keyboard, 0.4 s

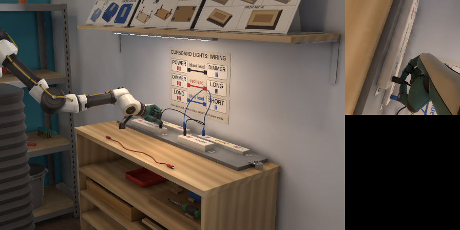R -44 508 1918, 85 52 7, -8 0 100, 0, tips 14 35 105, 19 55 109, 6 43 64, -9 41 57, -21 40 52. Base. Camera 568, 0 24 97, 100 0 0

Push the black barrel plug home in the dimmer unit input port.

> d2 r20 w1 middle 0 1 0 ring -1 1 -1
